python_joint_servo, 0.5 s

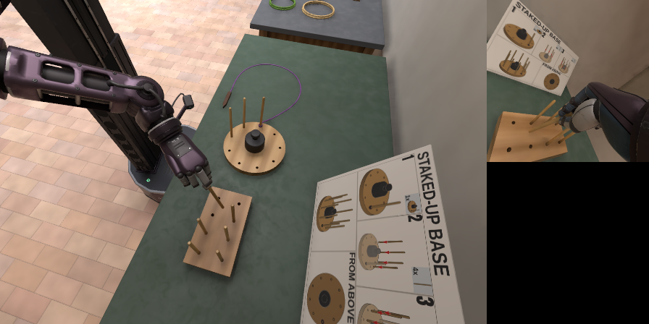R joints 31 89 -64 109 10 -55 106, 428 -499 195, 24 -21 -95, 70 -65 31, 0, tips 12 32 104, 20 42 106, 5 46 105, -8 34 53, -18 33 47. Torso joints 781. Base. Camera 529 -703 628, -5 51 -86, 99 11 1
arm.servo_j([0.545, 1.555, -1.120, 1.909, 0.175, -0.957, 1.851])
arm.gripper.move(0.000)
arm.move_thumb(0.012, 0.032, 0.104)
arm.move_index(0.020, 0.042, 0.106)
arm.move_middle(0.005, 0.046, 0.105)
arm.move_ring(-0.008, 0.034, 0.053)
arm.move_little(-0.018, 0.033, 0.047)
torso.move(0.781)
base.move(0.000, 0.000, 0.000)

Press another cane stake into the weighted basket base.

arm.servo_j([0.585, 1.457, -1.120, 2.150, 0.166, -1.101, 1.710])
arm.move_thumb(0.013, 0.038, 0.103)
arm.move_index(0.019, 0.044, 0.105)
arm.move_middle(0.005, 0.042, 0.104)
arm.move_ring(-0.008, 0.034, 0.052)
arm.move_little(-0.018, 0.034, 0.047)
